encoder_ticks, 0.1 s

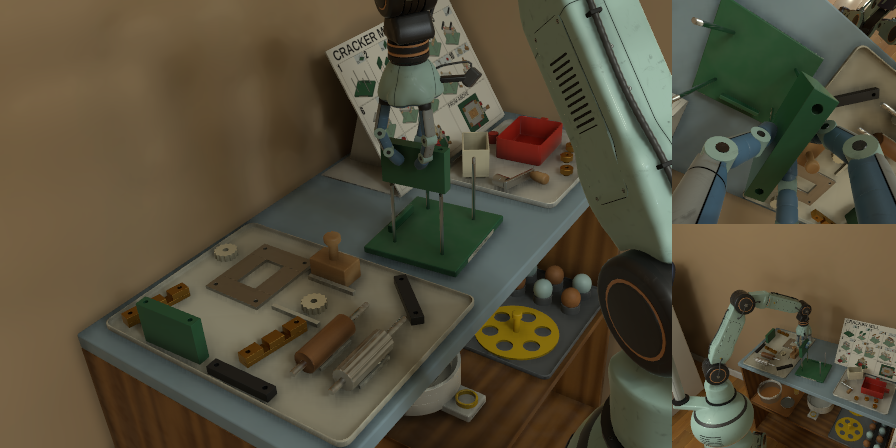R joints 55 25 89 7 63 -128, 300 -425 190, -1 0 -100, 33 94 0, 25, tips 0 -15 150, 18 14 149, -18 15 149. Torso joints 279. Base. Camera 113 622 713, 25 -82 -52, -97 -24 -9
2670,2328,3064,2122,2759,589,25,0,-15,150,18,14,149,-18,15,149,279,0,0,2048

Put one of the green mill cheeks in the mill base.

2669,2330,3067,2122,2753,589,10,0,20,129,6,-11,138,-6,-10,138,279,0,0,2048
